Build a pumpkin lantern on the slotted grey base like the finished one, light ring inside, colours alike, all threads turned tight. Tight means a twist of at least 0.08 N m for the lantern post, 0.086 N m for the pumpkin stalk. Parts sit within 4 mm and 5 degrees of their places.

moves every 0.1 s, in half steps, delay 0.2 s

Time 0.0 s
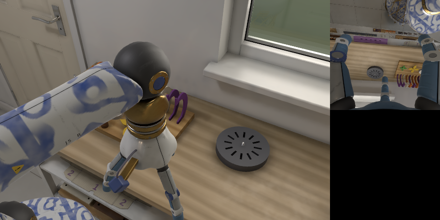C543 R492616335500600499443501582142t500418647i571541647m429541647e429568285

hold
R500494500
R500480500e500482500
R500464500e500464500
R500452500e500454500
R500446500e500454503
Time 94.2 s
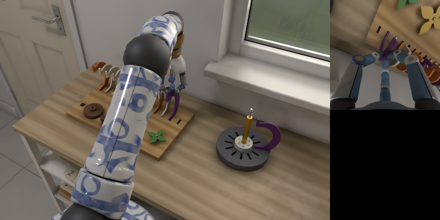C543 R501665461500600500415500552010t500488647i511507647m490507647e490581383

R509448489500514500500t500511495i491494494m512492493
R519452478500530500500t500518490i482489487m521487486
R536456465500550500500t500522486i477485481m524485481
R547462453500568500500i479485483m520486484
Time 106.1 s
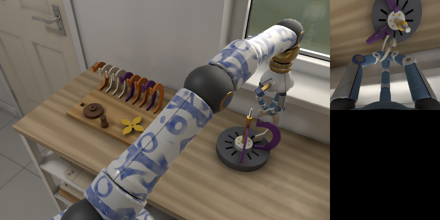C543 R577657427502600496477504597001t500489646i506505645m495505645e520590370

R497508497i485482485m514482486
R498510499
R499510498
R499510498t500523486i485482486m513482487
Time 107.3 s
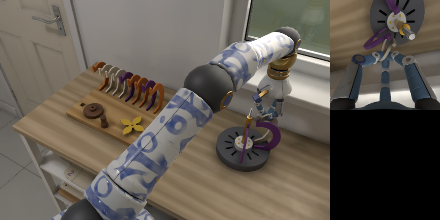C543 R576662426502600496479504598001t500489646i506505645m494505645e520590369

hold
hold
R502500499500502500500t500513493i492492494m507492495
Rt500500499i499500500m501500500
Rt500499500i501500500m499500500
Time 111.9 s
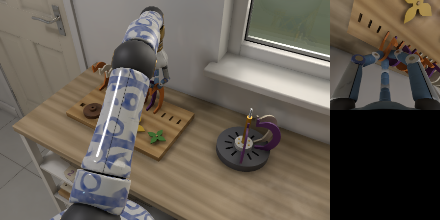C543 R487665469500600500415500552011t500488647i513508646m488507647e482587389

R513458494500502500500i496497500
R530468487498504501500i495497499
R556482478498506501500t500506497i494496496m505496497
R578490467499508498500t500514493i486491490m515491491
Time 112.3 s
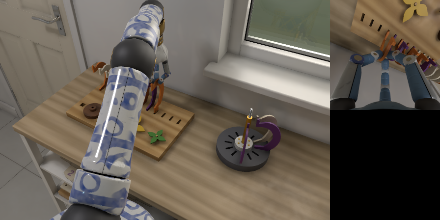C543 R488659469500600500415500552009t500486647i509506647m489507646e482586388

R600492457499510498500t500521488i479487483m523486484
R615492450499512498500t500521487i480485482m521487484
R622492448499512498500t500521488i482485484m519487485
R621492451499512498500t500520488i480486482
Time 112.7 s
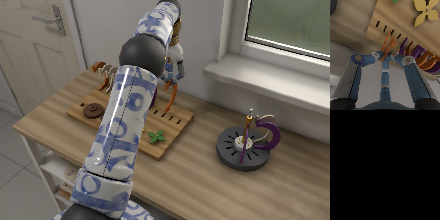C543 R503656463501600500418501557001t500488646i504505645m495505643e489581384

R620492449499512498500
R622492448499512498500i479486482
R622492448499512496500
R620494449499512496500
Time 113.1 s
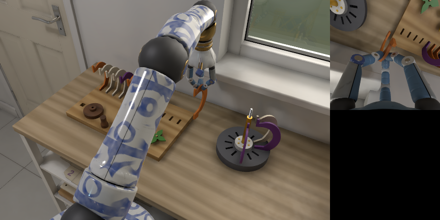C543 R528655453502600500423501564001t500488646i504505645m495505643e499579377

R620494449499512496500
R617494452499510498500
R600496459498506499500
R580502467498504499500
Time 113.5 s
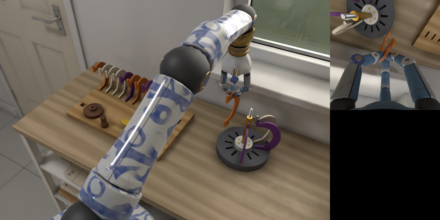C543 R553653442503600499429503570001t500488646i504504645m495505644e510583373

R550514479499502498500
R526522488
R511518495
R504506499
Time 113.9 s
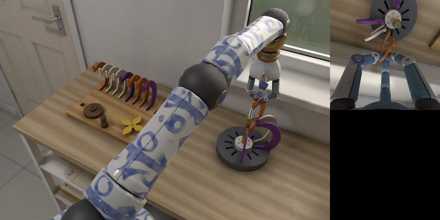C543 R570653436503600498432504573001t500488646i504504645m495505644e518592373

hold
hold
hold
R499502498
R497506497
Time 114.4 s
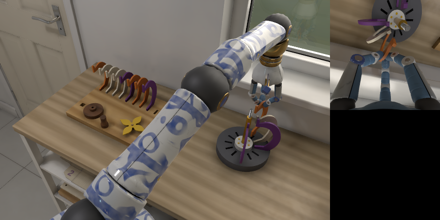C543 R572656435504600498432504573001t500488646i504504645m495505644e519593372

R496508495500502500500
R497508497
R497510497
R500512500
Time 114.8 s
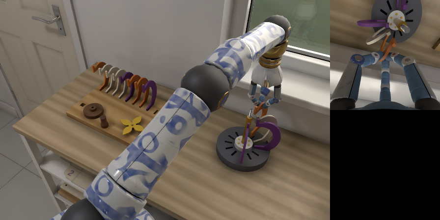C543 R572657434504600498432504573001t500488646i504504645m495505644e518591372

R500512500
R500512500
R499510498
R499510498
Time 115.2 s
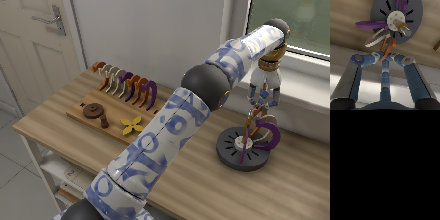C543 R571660434504600498432504573001t500488646i504504645m495505644e518591371

R500510500
R500510500
R500508500
hold
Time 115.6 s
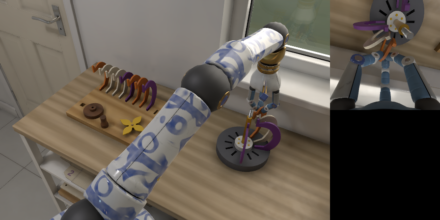C543 R571662434504600498432504573001t500488646i504504645m495505644e519591371

hold
hold
Rt500518490i481487485m517489487
Rt500508495i493494493m506495495
Rt500496499i508503500m493503501
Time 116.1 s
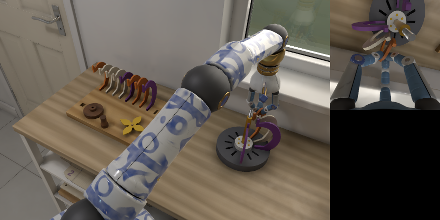C543 R571663434504600498432504573001t500488646i504504645m495505644e519591371

Rt500492501i513506502m488505503
Rt500491501m489505503
Ri508504502m492504502
R500496500t500498501m497502501
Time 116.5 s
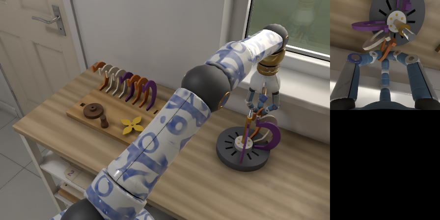C543 R571663434504600498432504573015t500483646i513508645m487508645e519591371

R499488498t500501500
R499472498t500501500
R498460501
R487462506
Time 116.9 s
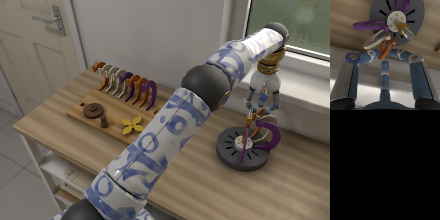C543 R571662434504600498432504573025t500479647i518511647m482510647e519591371

R472472512501498502500
R450486521501496502500
R432496530501494502500
R410498541500492500500
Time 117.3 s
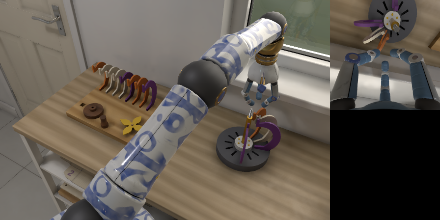C543 R568655436503600499431503573025t500479647i518511647m482511647e517589371

R393500547501492502500
R386500552501490502500
R384500552501490502500
R384500552501490502500
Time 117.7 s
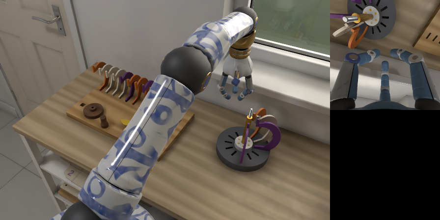C543 R551655443503600499428503570025t500479647i518511647m482511647e509582373

R384500552501490502500
R384500552501490502500
R384502552501490504500
R385500550501490504500
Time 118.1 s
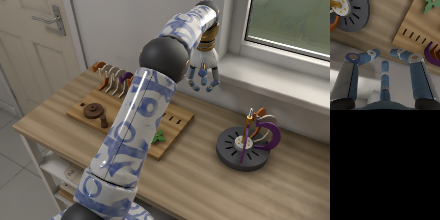C543 R524655455502600499423502563025t500479647i518511647m482511647e499579378

R385500550501490502500
R384500552501490502500
R388502551501492502500
R408500541502492501500
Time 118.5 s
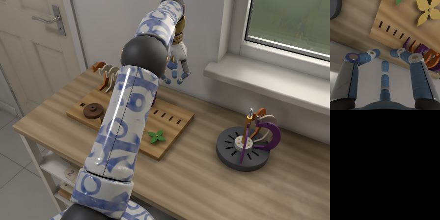C543 R500655465501600499418501558025t500479647i518511647m482511647e489582384

R426502532502494501500
R454510520501496502500
R475522514
R490516507
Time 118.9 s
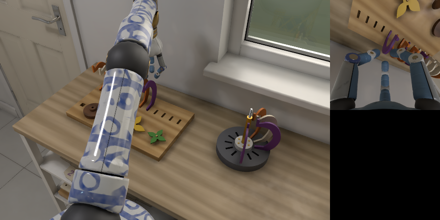C543 R482655473500600500416500554025t500479647i518511647m482511647e479589391

hold
hold
hold
hold
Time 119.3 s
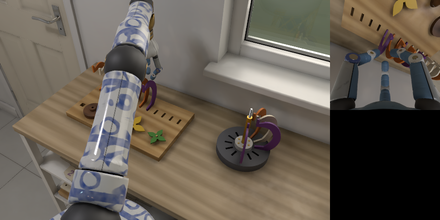C543 R479658474500600500415500553025t500479647i518511647m482511647e477593393

hold
R502516499t500505500i496497500m504497500
R504532499500498500500
R504538499t500505500i495497500m504497500
R500530500t500505500i495497500m505497500
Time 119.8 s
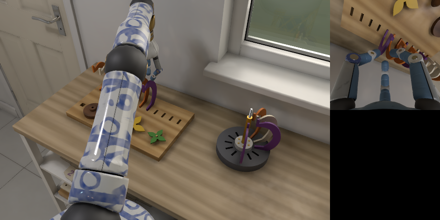C543 R479659474500600500415500553024t500480647i517510647m483510647e477593393

R499516498t500505500i495497500m505497500
Rt500505500i495497500m505497500
Rt500500499i495497500m501500500
R500496500t500499499i494496499m500500499
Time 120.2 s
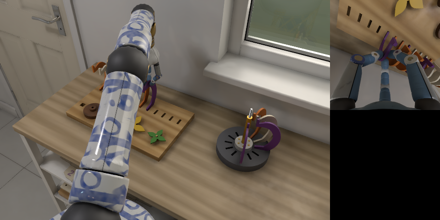C543 R480665474500600500415500552010t500487647i511507647m489507647e478594393

R498480501i494496499
R501462498t500510496i491494494m511493494
R513458494t500519491i483489487m520488487
R532468487500498500500t500524486i478485480m525485481
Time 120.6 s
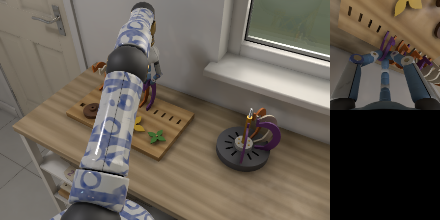C543 R480663474500600500415500552007t500485647i506505648m490506646e478593393

R554480478499494498500m523485482
R576490468499492498500t500522487i480484482
R598492457499490498500t500521488i478485481
R615492450499488498500
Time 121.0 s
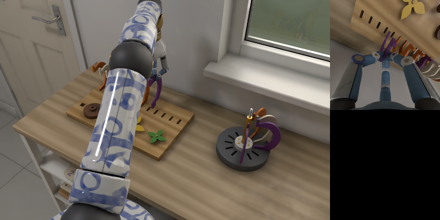C543 R488657471500600500413500550000t500489646i504505646m496505644e481589390

R620490449499488498500m521486483
R622492448499488498500
R620492449499488498500
R620492447499488498500
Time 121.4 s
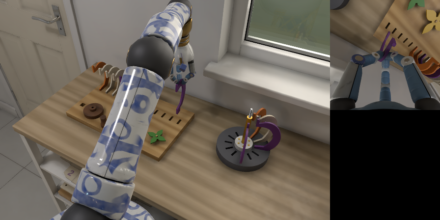C543 R511655461501600500410501543001t500488646i505504646m495505644e492582383

R622490446499488496500
R622492448501490496500
R620492449501490498500
R615494450499490498500
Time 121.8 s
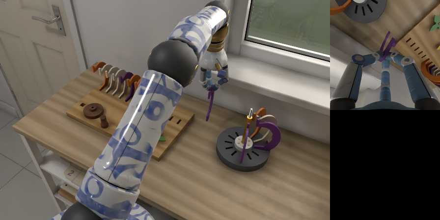C543 R536654450503600501406502534001t500488646i505504646m495505644e503580376

R600496457
R576502468499496498500
R550514479
R528522488
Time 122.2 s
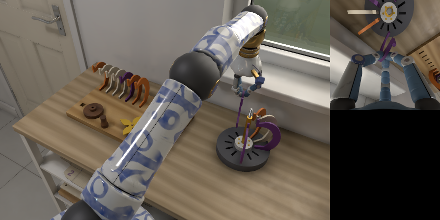C543 R559653441503600501404502529001t500488646i505504646m495505644e513584372

R511520495
hold
hold
hold
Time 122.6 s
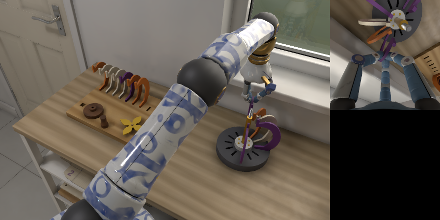C543 R564656439503600501404503529001t500488646i505504646m495505644e516587371

hold
R499500498
R499502496500502500500
R498504492500504500500
R497506490
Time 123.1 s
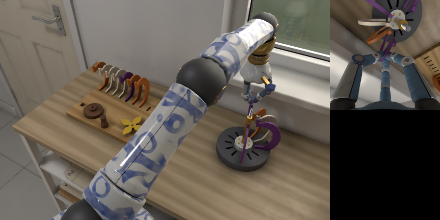C543 R564657439503600501404503529001t500488646i505504646m495505644e516587371

R498508492500502500500
R499510496
R502510499
R502510499
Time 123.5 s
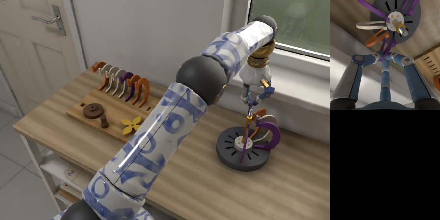C543 R564658437503600501405503531001t500488646i505504646m495505644e516585369

R500510500
R500510500
R500510500
R501510502498500501500
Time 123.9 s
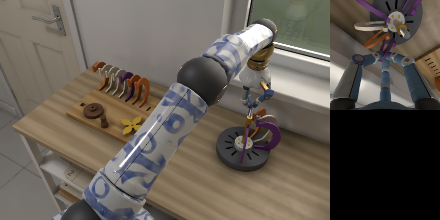C543 R564660437504600501405503531001t500488646i505504646m495505644e516586369

R501510502
R499510502498500501500
R501506502
hold
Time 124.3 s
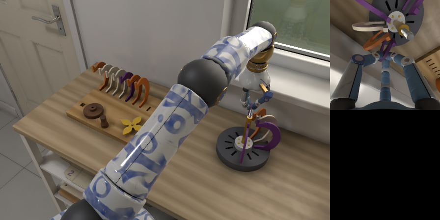C543 R564663438503600500405503531001t500488646i505504646m495505644e517587370

hold
hold
Rt500516491i482488486m517489488
Rt500506497i494496496m506496496
Rt500499500i501500500m499500500
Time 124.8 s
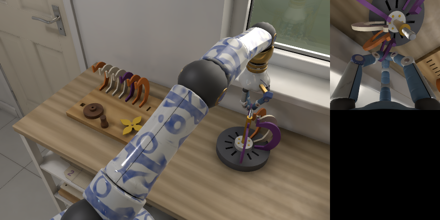C543 R564663438503600500405503531001t500488646i505504646m495505644e517588371

Rt500499500i501500500m499501500
Rt500499500i501500500m499501500
Rt500498499i501501499m498501499
R500494500t500495499i505503499m495502500
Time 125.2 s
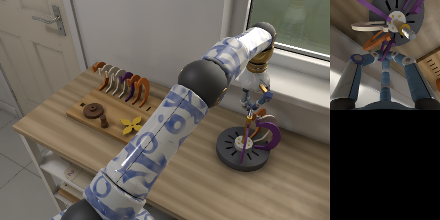C543 R564663438503600500405503531005t500486647i507506647m494506645e517588371

R500488500t500491500i509505500m491504501
R498476501t500494501i509504501
R498466501t500499501m494502502
R500448500
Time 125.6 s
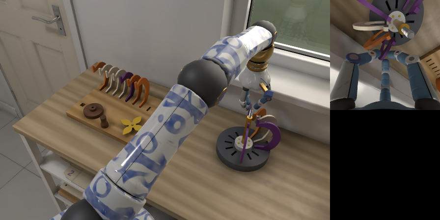C543 R564662438503600500405503531015t500481646i511508646m489508645e517588371

R500438500m498500501
R499444498
R499458498
R500480500
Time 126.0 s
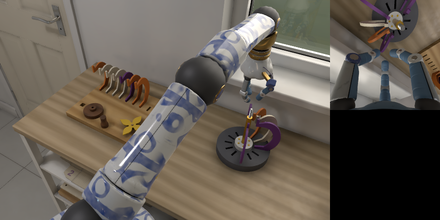C543 R564651438503600500405503531024t500480647i517510647m483510647e516586371

R500494500
R500500500
hold
B500501500
